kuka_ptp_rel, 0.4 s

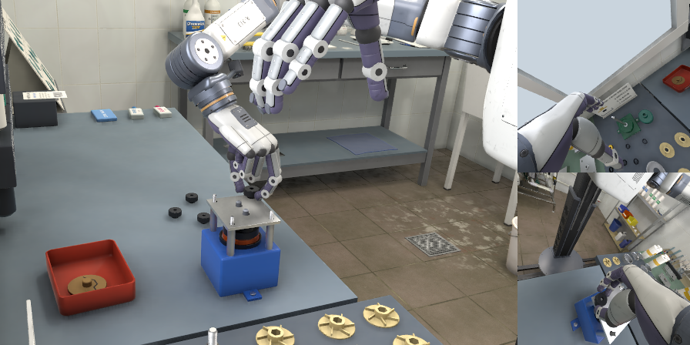R joints 102 48 -118 88 -42 77 77, 483 -225 138, -1 0 -100, -63 78 0, 24, tips 13 27 124, 25 66 125, 5 66 125, -10 43 56, -22 42 51. L joints 103 35 -72 100 71 -97 62, 572 116 391, 0 0 -100, -100 0 0, 96, tips 15 12 123, 21 -106 124, 4 -106 125, -13 -107 122, -28 -104 102. Torso joints 739. Base. Camera 819 528 505, -39 -84 -38, -92 39 6

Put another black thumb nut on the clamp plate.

R: PTP_REL {A1 0.80, A2 -4.18, A3 2.02, A4 -6.10, A5 -2.09, A6 14.50, A7 -14.57}
R: GRIP(32.8)
R: SET_thumb({thumb_x 0.4, thumb_y -1.0, thumb_z 0.0})
R: SET_index({index_x -0.5, index_y 1.8, index_z 0.0})
R: SET_middle({middle_x 0.5, middle_y 2.1, middle_z 0.0})
R: SET_ring({ring_x 0.1, ring_y -1.7, ring_z 5.3})
R: SET_little({little_x 0.7, little_y -1.6, little_z 5.4})
L: PTP_REL {A1 -0.06, A2 0.05, A3 -0.01, A4 -0.12, A5 -0.01, A6 0.10, A7 -0.14}
